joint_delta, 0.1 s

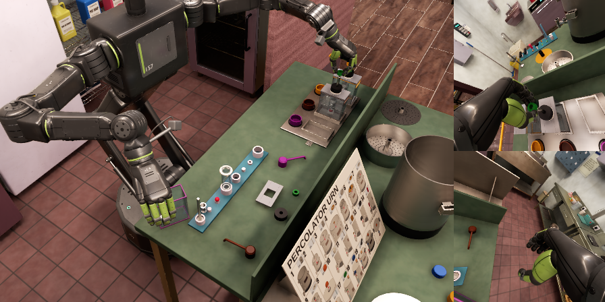R joints 108 67 -97 98 -112 75 -126, 541 -396 264, 1 0 -100, 93 -37 1, 50, tips 15 14 124, 21 79 125, 4 80 125, -12 80 122, -27 82 109. L joints 86 66 -77 90 58 -75 48, 564 448 224, 1 5 -100, -91 -41 -3, 14, tips 16 -31 124, 24 -59 125, 7 -60 125, -10 -43 58, -21 -42 52. Torso joints 396. Base. Camera 1033 -721 1066, -45 52 -73, 76 65 -1

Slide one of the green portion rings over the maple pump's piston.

R500500500500500500500501t500501500i500500500m500500500r500501500l500500500 L493502499503496506504486t501493498i499503499m499504498r500501499l500500500 B500500500
